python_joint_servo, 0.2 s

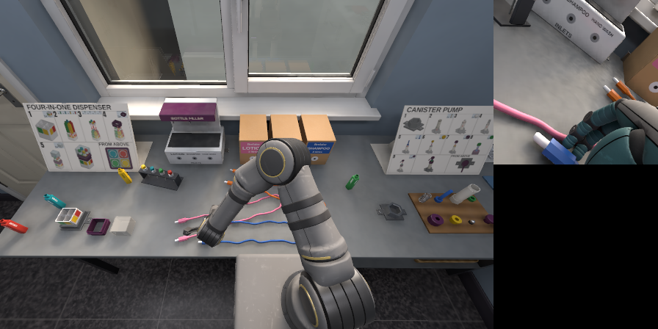R joints -16 57 41 123 -120 60 157, 337 284 13, 4 14 -99, 99 -13 2, 22, tips 13 21 105, 20 57 105, 5 55 105. Torso joints 587. Base. Head 0 52. Camera 14 159 772, 62 0 -79, 0 -100 0
arm.servo_j([-0.279, 0.991, 0.709, 2.152, -2.093, 1.046, 2.746])
arm.gripper.move(0.022)
arm.move_thumb(0.013, 0.021, 0.105)
arm.move_index(0.020, 0.057, 0.105)
arm.move_middle(0.005, 0.055, 0.105)
torso.move(0.587)
base.move(0.000, 0.000, 0.000)
head.move(0.001, 0.908)

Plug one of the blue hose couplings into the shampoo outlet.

arm.servo_j([-0.278, 0.993, 0.708, 2.152, -2.094, 1.044, 2.746])
arm.move_thumb(0.013, 0.024, 0.104)
arm.move_index(0.020, 0.056, 0.105)
arm.move_middle(0.005, 0.057, 0.106)
